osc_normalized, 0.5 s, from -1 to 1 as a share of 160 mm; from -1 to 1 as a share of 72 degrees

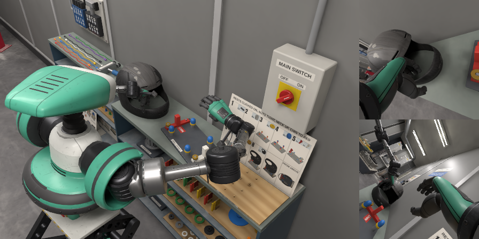R 602 -102 277, 39 78 -49, -22 60 77, 50, tips 15 14 125, 21 79 125, 4 79 126, -12 80 122, -28 82 109. L 597 296 103, 7 5 -100, -87 -48 -9, 44, tips 15 -17 124, 21 -76 125, 4 -76 126, -12 -77 122, -28 -79 109. Base. Camera -293 -746 1095, 58 52 -62, 67 -75 0

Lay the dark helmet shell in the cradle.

[0.000, 0.000, 0.000, 0.000, 0.000, 0.000, -0.04, 0.000, 0.000, 0.000, 0.000, 0.000, 0.000, 0.000, 0.000, 0.000, 0.000, 0.000, 0.000, 0.000, 0.000, 0.000, 0.067, 0.032, -0.148, 0.000, 0.000, -0.007, 0.08, 0.000, 0.000, 0.000, 0.000, 0.000, 0.000, 0.000, 0.000, 0.000, 0.000, 0.000, 0.000, 0.000, 0.000, 0.000, 0.000, 0.000, 0.000]
